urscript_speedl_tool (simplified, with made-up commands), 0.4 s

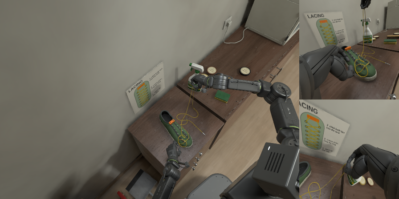R 156 984 645, -32 95 2, -44 -17 88, 0, tips 15 33 91, 16 43 92, 5 37 57, -9 35 50, -18 34 46. L 53 1160 339, 41 80 43, 35 30 -89, 5, tips 15 -27 91, 15 -52 92, 5 -36 62, -8 -34 55, -18 -33 50. Base. Camera 1295, -9 86 50, 99 10 0

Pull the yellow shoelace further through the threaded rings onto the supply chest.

right: speedl(in_tool([0.019, 0.028, 0.061, 0.07, 0.00, -0.07]), a=5)
right: rq_move(255)
right: set_thumb([0.000, 0.000, 0.000])
right: set_index([0.000, 0.000, 0.000])
right: set_middle([0.000, 0.000, 0.000])
right: set_ring([0.000, 0.000, 0.000])
right: set_little([0.000, 0.000, 0.000])
left: speedl(in_tool([0.000, 0.000, 0.000, 0.00, 0.00, 0.00]), a=5)
left: rq_move(239)
left: set_thumb([0.000, 0.000, 0.000])
left: set_index([0.000, 0.000, 0.000])
left: set_middle([0.000, 0.000, 0.000])
left: set_ring([0.000, 0.000, 0.000])
left: set_little([0.000, 0.000, 0.000])
set_base([0.000, 0.000, 0.000])
